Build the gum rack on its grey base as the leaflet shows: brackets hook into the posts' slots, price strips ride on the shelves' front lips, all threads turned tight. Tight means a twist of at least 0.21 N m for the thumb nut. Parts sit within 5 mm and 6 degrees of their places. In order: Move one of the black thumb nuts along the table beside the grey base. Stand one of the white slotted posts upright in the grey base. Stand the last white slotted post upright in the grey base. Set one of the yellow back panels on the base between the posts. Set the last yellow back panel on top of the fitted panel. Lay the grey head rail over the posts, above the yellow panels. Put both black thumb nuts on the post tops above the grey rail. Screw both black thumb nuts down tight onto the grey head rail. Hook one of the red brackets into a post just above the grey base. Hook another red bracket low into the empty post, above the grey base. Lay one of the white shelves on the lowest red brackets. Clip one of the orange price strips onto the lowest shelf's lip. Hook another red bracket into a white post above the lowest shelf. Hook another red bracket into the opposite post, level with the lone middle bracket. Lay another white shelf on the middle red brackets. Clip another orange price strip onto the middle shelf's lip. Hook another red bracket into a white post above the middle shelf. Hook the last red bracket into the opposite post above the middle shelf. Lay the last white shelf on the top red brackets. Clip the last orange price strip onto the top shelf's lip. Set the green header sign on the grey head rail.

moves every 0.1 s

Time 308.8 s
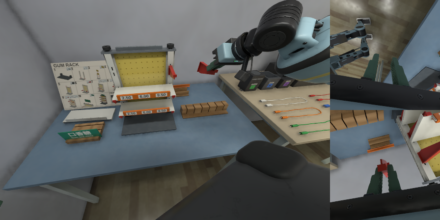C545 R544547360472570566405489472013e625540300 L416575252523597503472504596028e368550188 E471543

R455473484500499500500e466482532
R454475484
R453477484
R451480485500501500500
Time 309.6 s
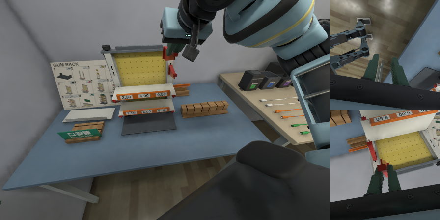C545 R502529347474570567404490473013e586522322 L416574251523597503472504596028e368550188 E471543

R447500491501502499500
R447504493501503499500
R448509495501503498500
R449513497501503498500
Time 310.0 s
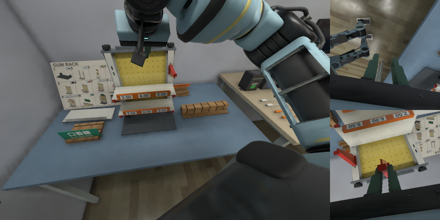C545 R479530344479570568403493477013e561517324 L416574251523597503472504596028e368550188 E471543

R450517499501503498500
R451521501501504498500
R453525504501504498500e451504490
R455528506501503498500
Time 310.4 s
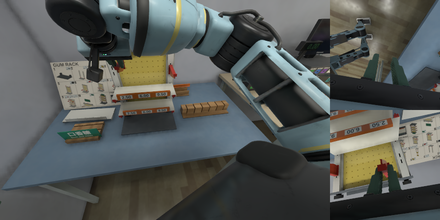C545 R457540344486570570401497483013e539518321 L416574251523597503472504596028e368550188 E471543

R462526507501503498500
R472522508
R483515506501501499500
R493508504
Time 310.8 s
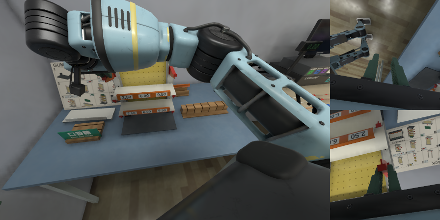C545 R445549347490570571401499487013e526523317 L416574251523597503472504596028e368550188 E471543

R498502501500500500500
R500500501
hold
hold
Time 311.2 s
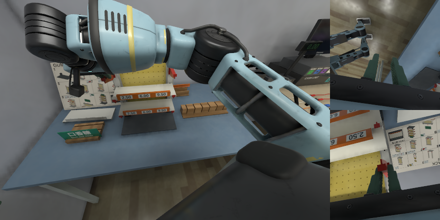C545 R444550348490570571401500487013e525523317 L416574251523597503472504596028e368550188 E471543

hold
R500500503
R500500506499500500500
R500501507499500499500
R500500507
